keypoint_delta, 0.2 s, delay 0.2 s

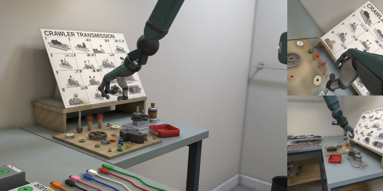R -98 225 1182, -2 100 3, -91 -3 41, 20, tips 17 21 107, 17 68 108, 6 43 74. Base. Camera 336, 1 17 99, 100 -5 0

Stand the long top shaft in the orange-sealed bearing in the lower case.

R450501461487498514513499496t500513500i501492500m500500500 B500500500
